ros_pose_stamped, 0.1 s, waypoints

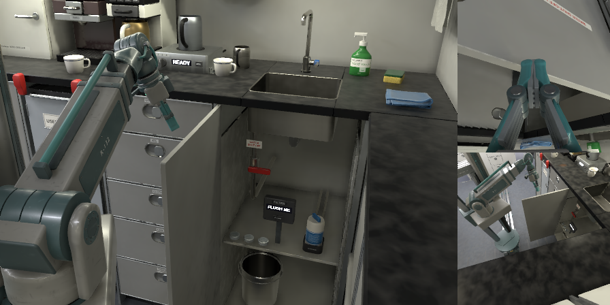R 312 457 1084, 40 4 -92, -12 99 -1, 0. Base. Camera 224 -635 1497, 20 89 -41, 98 -21 1
pose: {position: {x: 0.3119, y: 0.4569, z: 1.0841}, orientation: {x: -0.059, y: 0.977, z: 0.008, w: 0.206}}
gripper: {position: 0.0000}
base: {forward: 0.0000, left: 0.0000, turn_left: 0.000}

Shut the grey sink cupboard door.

pose: {position: {x: 0.3060, y: 0.4582, z: 1.0061}, orientation: {x: 0.036, y: 0.978, z: -0.008, w: 0.207}}
gripper: {position: 0.0001}
base: {forward: 0.0003, left: -0.0004, turn_left: 0.000}
